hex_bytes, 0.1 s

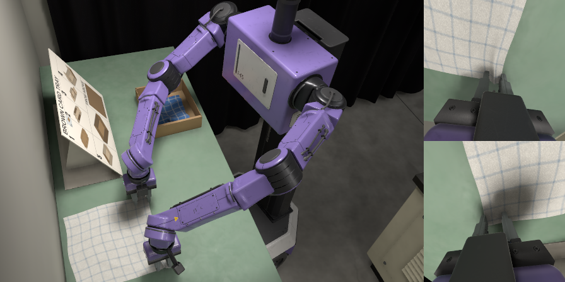R -154 1171 757, 0 100 0, -94 0 -33, 33. L -68 1171 535, 0 100 0, 92 0 39, 24. Base. Camera 1185, 5 75 66, 100 -7 0

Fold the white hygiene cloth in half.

800800800800800800BB5800800800800800800B2F800800800
